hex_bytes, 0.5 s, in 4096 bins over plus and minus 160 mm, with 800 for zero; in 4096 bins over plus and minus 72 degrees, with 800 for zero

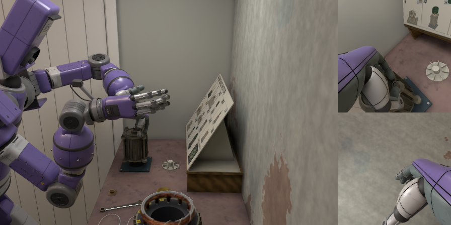R -49 258 861, 79 -17 59, 58 -10 -81, 96, tips 15 -12 123, 21 106 124, 4 106 125, -13 107 122. L -113 582 1277, 1 100 -1, -29 0 -96, 9, tips 17 -30 106, 18 -64 108, 6 -44 74, -10 -40 66. Base. Camera 747, 0 35 94, 100 0 0

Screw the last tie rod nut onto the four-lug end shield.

8008008008008008000008008008008008008008008008008008008007FF8187FB80D804425E8A800800800800800800800800800800800800800800800
